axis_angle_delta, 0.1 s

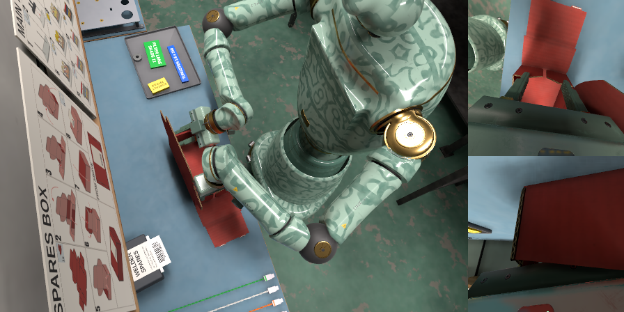R 560 -36 35, 74 -15 -66, -1 97 -24, 25. L 515 163 72, 1 1 -100, 99 12 1, 65. Base. Camera 649 414 993, -22 -34 -92, -94 31 11

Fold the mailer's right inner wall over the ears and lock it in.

right position: 0.3 -0.2 -1.6; rotation: -0.49 0.25 -0.84 0.7; gripper: 2.1
left position: -0.1 0.0 -1.4; rotation: 0.09 0.95 -0.31 0.8; gripper: 6.6
base: 0.0 0.0 0.0
